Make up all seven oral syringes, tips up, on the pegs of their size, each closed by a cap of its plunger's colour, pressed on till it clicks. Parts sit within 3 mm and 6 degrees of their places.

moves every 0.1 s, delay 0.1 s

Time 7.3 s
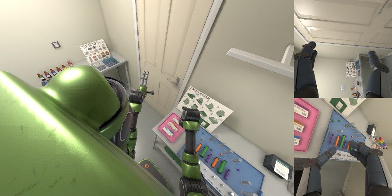C551 R585675320564577496574437477032t500475645i512524647m488524647e553650237 L499628395523500597500600500126t500575645i512426647m488426647e471657270 E547551

B498526500
B498521500
B499515500
B499510500
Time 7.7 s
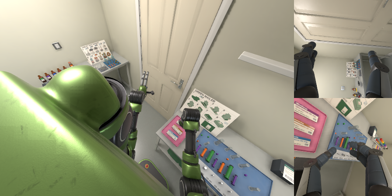C551 R585675320564577496574437477032t500475645i512524647m488524647e553650236 L499628394523500597500600500126t500575645i512426647m488426647e471657269 E547551

hold
hold
hold
hold
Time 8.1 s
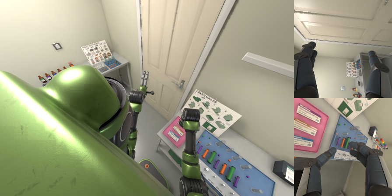C551 R585675320564577496574437477032t500475645i512524647m488524647e553650237 L499628395523500597500600500126t500575645i512426647m488426647e471657270 E547551

hold
hold
R499500499
R500504499e500504500 L500503498e500504500
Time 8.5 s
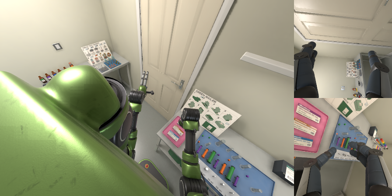C551 R584675320564577496574437477032t500475645i512524647m488524647e552650238 L499627395523500597500600500126t500575645i512426647m488426647e470657270 E547551

R500511498e500512500 L500510498e500512500
R501520498e500520500 L501520497e500520500
R500528498e500526499 L500528498e500525498
R500531498e500528499 L500531498e499527497
